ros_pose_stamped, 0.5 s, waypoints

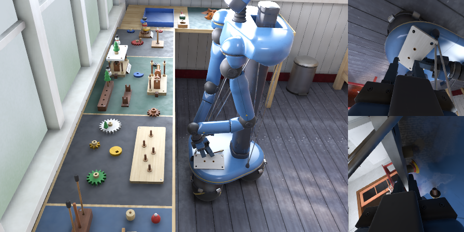R 93 112 317, -50 78 -37, -1 -43 -90, 16. L 170 196 417, -33 -7 -94, 21 -98 0, 38. Base. Camera 398 1642 1774, -2 -80 -59, -100 0 3
right_pose: {position: {x: 0.0926, y: 0.1119, z: 0.3172}, orientation: {x: -0.817, y: -0.135, z: 0.219, w: 0.516}}
right_gripper: {position: 0.0156}
left_pose: {position: {x: 0.1703, y: 0.1962, z: 0.4175}, orientation: {x: 0.979, y: 0.102, z: -0.173, w: 0.020}}
left_gripper: {position: 0.0383}
base: {forward: 0.0000, left: 0.0000, turn_left: 0.000}

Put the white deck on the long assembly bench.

right_pose: {position: {x: 0.0888, y: 0.1107, z: 0.3344}, orientation: {x: -0.817, y: -0.136, z: 0.219, w: 0.516}}
right_gripper: {position: 0.0000}
left_pose: {position: {x: 0.1703, y: 0.1962, z: 0.4174}, orientation: {x: 0.979, y: 0.102, z: -0.173, w: 0.020}}
base: {forward: 0.0000, left: -0.0002, turn_left: -0.001}
